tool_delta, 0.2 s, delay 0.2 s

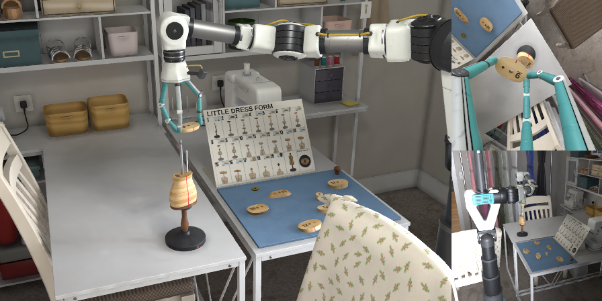R -144 556 1475, 1 100 0, -75 1 -66, 46, tips 0 -78 199, 4 2 200, -5 2 200. Base. Camera 1698, -1 39 92, 100 1 0

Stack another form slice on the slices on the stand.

R503499497499500500498t500507501i490495496m510495496 B534475500
